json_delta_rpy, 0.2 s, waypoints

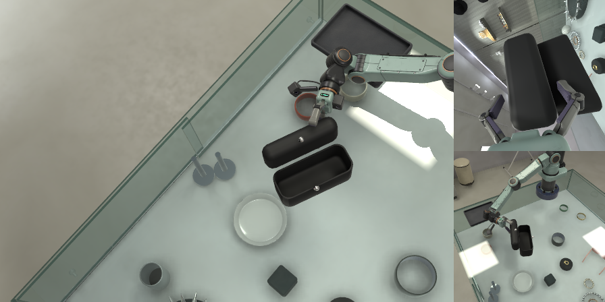R 253 -414 103, 92 38 8, 4 11 -99, 92. Camera 602 -122 1256, -17 -33 -93, -66 74 -15

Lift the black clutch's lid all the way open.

{"arm": {"position": {"x": -10.9, "y": -4.1, "z": 0.0}}}
